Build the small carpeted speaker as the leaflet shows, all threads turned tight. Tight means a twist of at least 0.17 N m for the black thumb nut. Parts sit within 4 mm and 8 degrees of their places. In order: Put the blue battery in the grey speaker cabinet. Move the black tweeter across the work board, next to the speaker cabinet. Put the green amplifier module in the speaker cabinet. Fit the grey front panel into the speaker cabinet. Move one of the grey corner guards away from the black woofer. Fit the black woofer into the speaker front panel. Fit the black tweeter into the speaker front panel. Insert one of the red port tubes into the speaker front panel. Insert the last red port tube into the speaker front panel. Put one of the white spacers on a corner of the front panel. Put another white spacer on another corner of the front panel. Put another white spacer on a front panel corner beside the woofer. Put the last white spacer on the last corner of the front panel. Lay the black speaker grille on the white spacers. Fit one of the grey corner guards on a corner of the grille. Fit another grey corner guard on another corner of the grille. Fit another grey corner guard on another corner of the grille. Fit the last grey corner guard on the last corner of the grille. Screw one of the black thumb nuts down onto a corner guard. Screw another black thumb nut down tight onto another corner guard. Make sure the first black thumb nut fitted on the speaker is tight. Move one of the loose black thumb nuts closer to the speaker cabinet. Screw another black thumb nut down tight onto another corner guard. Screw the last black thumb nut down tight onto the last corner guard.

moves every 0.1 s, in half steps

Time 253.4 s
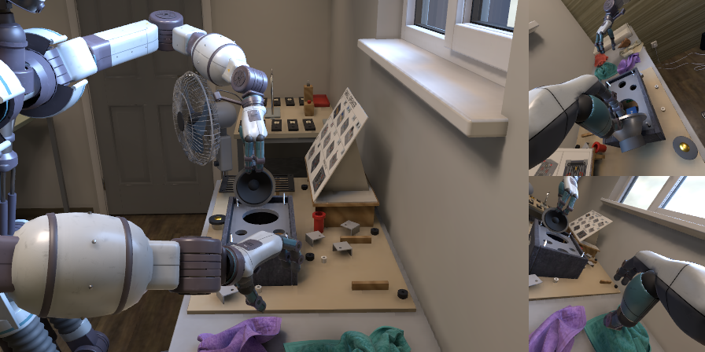C522 R500641456532588534560453565081t521507653i534609655m509608655e370573376 L487628587500600500475500597000t520453652i536433654m508431653e412543694

L504482474500500500500t508459479i493519491m499516492
L506488460498502500500e524486479
L510492451496502499500e531492475
L512494443494502499500e534496471
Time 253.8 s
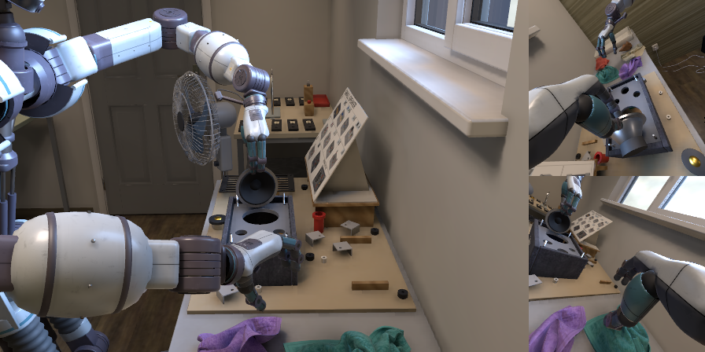C522 R500641456532588534560453565081t521507653i534609655m509608655e370573376 L488627578500600497476503597000t520453652i528432654m508433652e416541690

L512500443494502499500m499513493e536502470
L513500441495504497500e537502468
L512504443494504499500e534504469
L508504451492502498500
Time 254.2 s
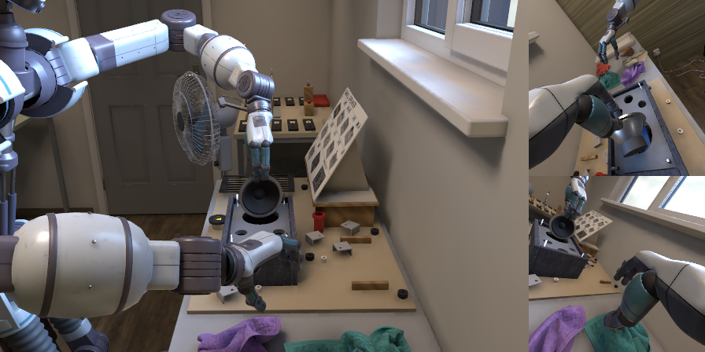C522 R500641456532588534560453565081t521507653i534609655m509608655e370573376 L491628566501600493479507597000t520453652i528432654m509433652e424542683

L507506465488502497500
L500514492483502496500
L496516517477500494500
L492516533475500494500
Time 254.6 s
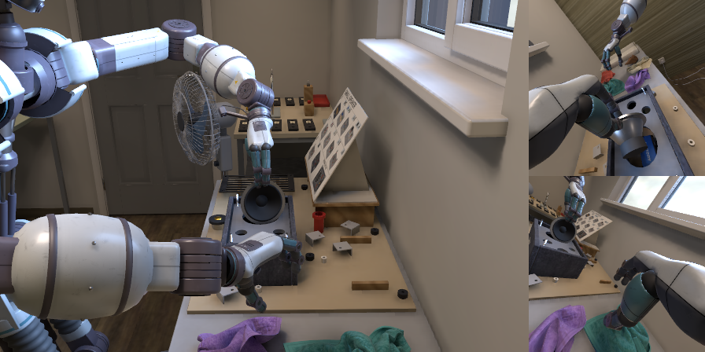C522 R500641456532588534560453565081t521507653i534609655m509608655e370573376 L492631565504598480480521596000t520453652i528432654m509433652e423550685

L491518537474500496500
L491520535474500496500
L492522531474500496500
L493524529474500496500
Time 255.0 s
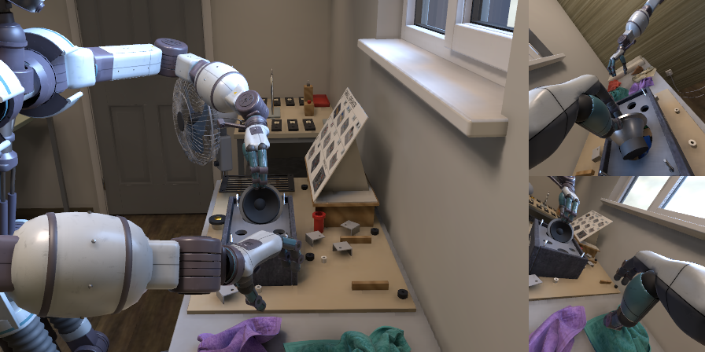C522 R500641456532588534560453565081t521507653i534609655m509608655e370573376 L490635571508592462481539590000t520453652i528432654m509433652e412566694

L493524529475500494500t506460480i501521491m499512494
L493530529477500494500
L493540529478500497500
L491552529480500497500t506461480m498515492
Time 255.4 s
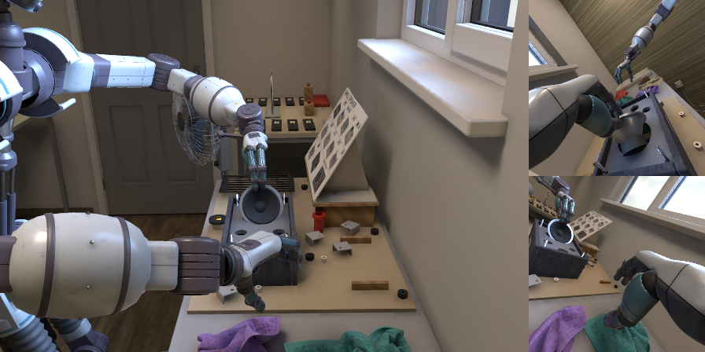C522 R499641455532588534560453565081t521507653i534609655m509608655e370573376 L490638576512583446483555582000t521450652i530429655m509430653e403580699

L492560525482500498500
L491568520485502501500
L492572517489502501500
L493568511t507470483
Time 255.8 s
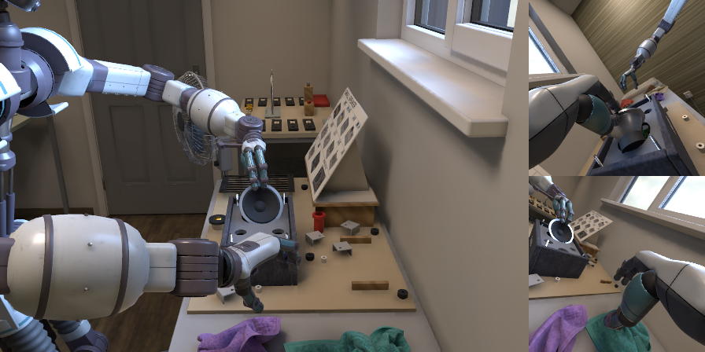C522 R499641455532588534560453565081t521507653i534609655m509608655e370573376 L489641579515575435486566573000t520439648i531418658m505420655e397590699

L495564505503500505500
Lt507476486m503529488
hold
L496552499
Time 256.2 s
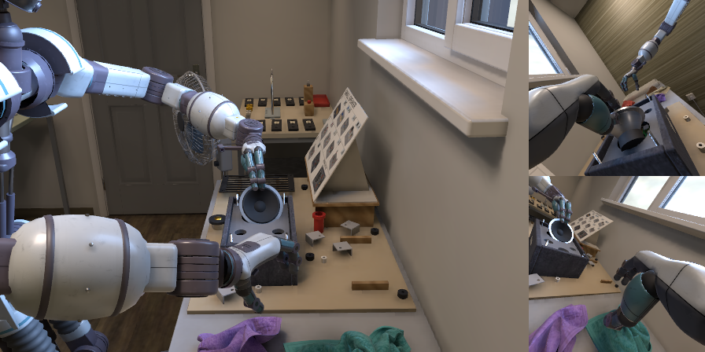C522 R499642455531588534560453565081t521507653i534609655m509608655e371573376 L489642580515573434486568572001t521436646i531415658m511416657e396592699

L495534495509500504500
L496516491509498504500
L497498489507498504500
L498482485
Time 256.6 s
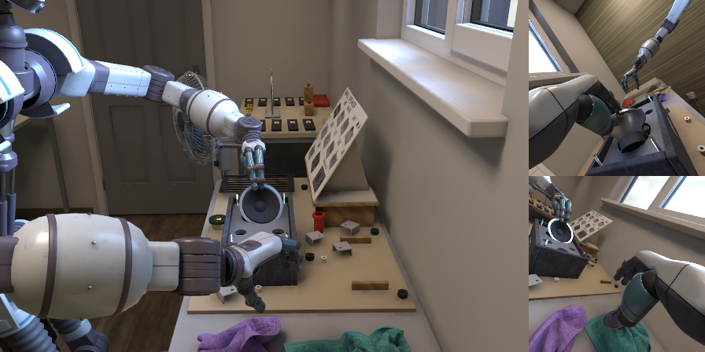C522 R500641456532588534560453565081t521507653i534609655m509608655e370573376 L489640579515575435483566573000t521442649i531421657m512422656e396590700

L500474484506500501500
L502468484510500500500t506468482i498528489m495521490
L502464482519500505500
L503464478527500507500t507463479i499522490m497516492
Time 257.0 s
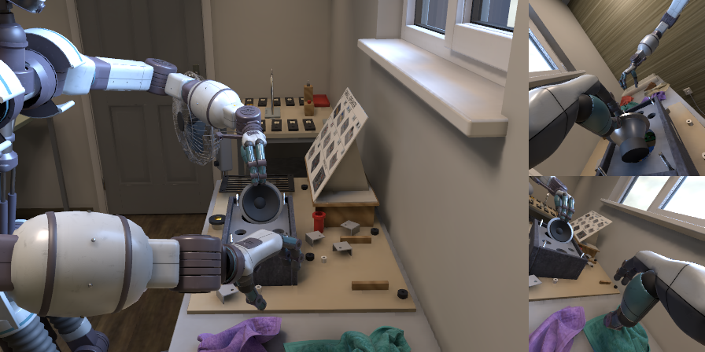C522 R500640456532588534560453565081t521507653i534609655m509608655e370573376 L490634575513581443482559579000t520448651i531429656m509429654e399584700

L502462474529500507500
L505464472529500507500
L506468468527500507500t506462479i497520492
L509474465523500506500
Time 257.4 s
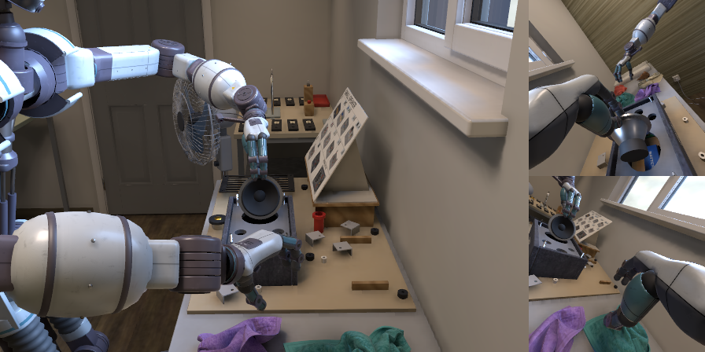C522 R500640456532588534560453565081t521507653i534609655m509608655e370573376 L491627569509591460479541589000t521448651i535430655m510429654e409567697

L510482459519500505500
L511490455516500502500e553444460
L509500457512500501500t507461478m497516492e547458462
L508506461508500502500e537474466
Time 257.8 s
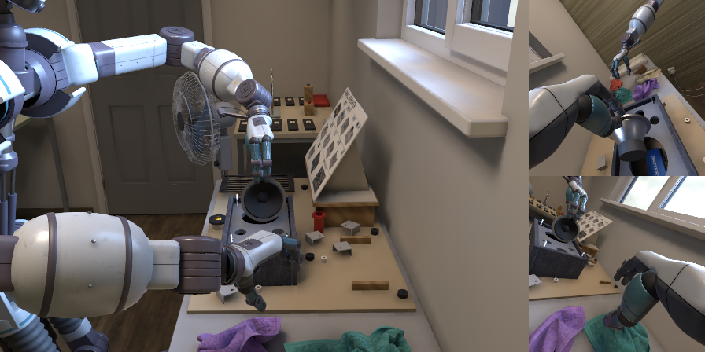C522 R500641456532588534560453565081t521507653i534609655m509608655e370573376 L493626560507595469478532592000t520448651i536431655m509428654e420556689

L505508472e525490475
L502510484e516498485
L500514494
L498510500t508460477m499516492
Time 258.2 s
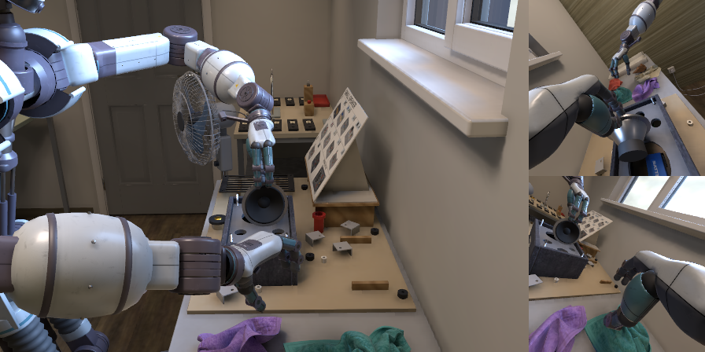C522 R500641456532588534560453565081t521507653i534609655m509608655e370573376 L494628557507595470478531593000t520448651i536431655m508428654e424555685

L500508502
L500508500
hold
Lm499515493
hold
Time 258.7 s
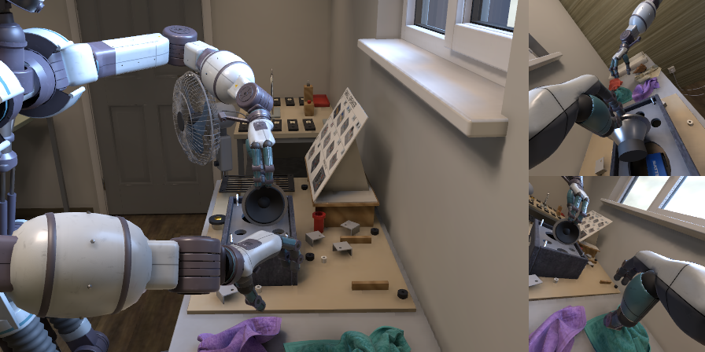C522 R500641456532588534560453565081t521507653i534609655m509608655e370573376 L494628557507595470478531592000t520448651i536431655m509428654e424555685

hold
L500506498504500501500t507466482i494517493m500512495
L503504497508500502500t506472486i495514494m500509496
L503504497516500504500t505478490i496511496m500505498
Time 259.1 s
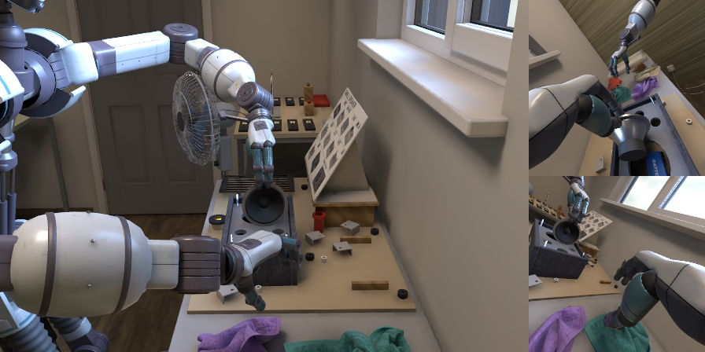C522 R500641456532588534560453565081t521507653i534609655m509608655e370573376 L494628557507596473478528593000t520448651i533430655m510427655e425553684

L502506499523500506500t504486495i499507498m500503499
L500508500527500507500t503492497i499506498m500503499
L499512504529498507500t503494498i499505498
L499514506529496507500t502495498i499505498m499503499
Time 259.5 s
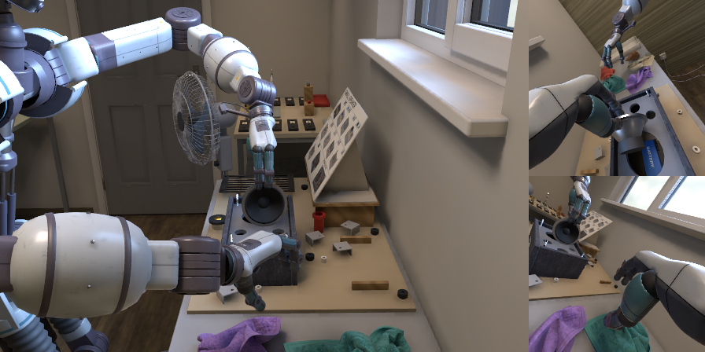C522 R500641456532588534560453565081t521507653i534609655m509608655e370573376 L494628558502600490476510597002t521451652i533430655m510427655e429541677

L500514506529498507500t502495499
L500514506525498506500t501495498i500503499
L500512506519498505500t501494498
L500510506514498501500t501493498m500501500
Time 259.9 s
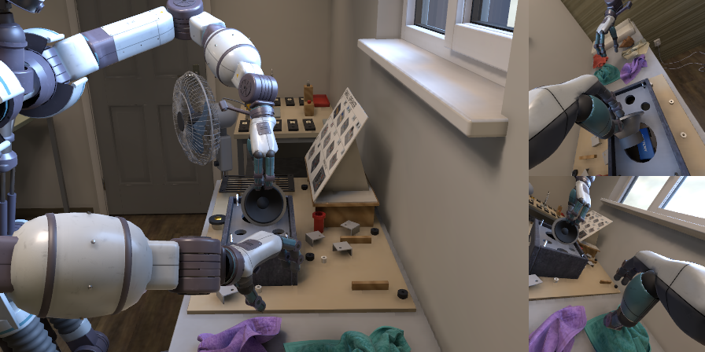C522 R500641456532588534560453565081t521507653i534609655m509608655e370573376 L493630560498600505475494597006t521456653i534431655m509428654e433531670

L500508506510500500500t501493498
L501506504506500501500
hold
L500502498502500500500
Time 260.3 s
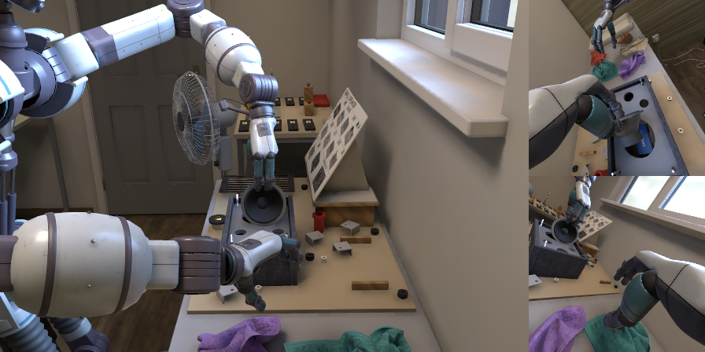C522 R500641456532588534560453565081t521507653i534609655m509608655e370573376 L493630561498600509475491596007t521457653i534431655m509428655e434529668

L500502498
hold
hold
L495506505494500499500t501490497
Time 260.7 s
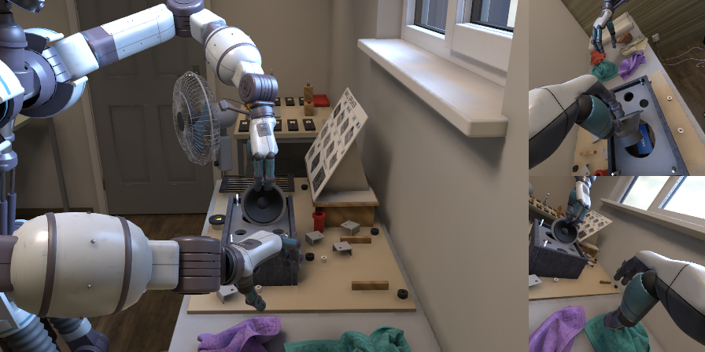C522 R500641456532588534560453565081t521507653i534609655m509608655e370573376 L493630561498600509475491596007t521457653i534431655m509427655e434529667

L491508512486500497500t501484495i499503499m500503499
L491510520481500495500t501480494i499504499m500504499
L492510523479502495500
L492512523478502497500t502483494
